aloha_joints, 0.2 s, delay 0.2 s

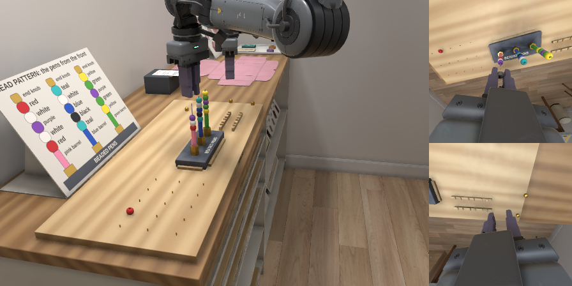R joints -2 48 -27 101 -70 -46 89, 301 -333 149, 0 0 -100, 22 -98 0, 26. L joints -1 8 -46 104 32 -99 -13, 328 45 211, 0 0 -100, -46 -89 0, 15. Torso joints 745. Base. Camera 65 935 502, 21 -88 -42, -98 -21 -4
[-0.011, 0.140, -0.808, 1.818, 0.567, -1.734, -0.228, 0.16, -0.029, 0.843, -0.471, 1.758, -1.223, -0.808, 1.562, 0.27, 0.745, 0.000, 0.000, 0.000]

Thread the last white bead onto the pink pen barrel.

[-0.047, 0.101, -0.763, 1.737, 0.555, -1.645, -0.266, 0.12, -0.029, 0.844, -0.471, 1.758, -1.223, -0.808, 1.562, 0.27, 0.745, 0.000, 0.000, 0.000]
